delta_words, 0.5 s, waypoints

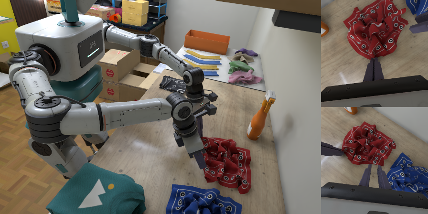R 185 545 463, 43 90 7, 16 0 -99, 22. L 211 586 629, 23 95 -21, -67 0 -74, 2. Base. Camera 1466, 5 58 81, 100 -9 0

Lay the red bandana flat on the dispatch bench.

R up 1 L left 52 up 27 away 122 tipnear 1 cw 20 close 2 B500500500
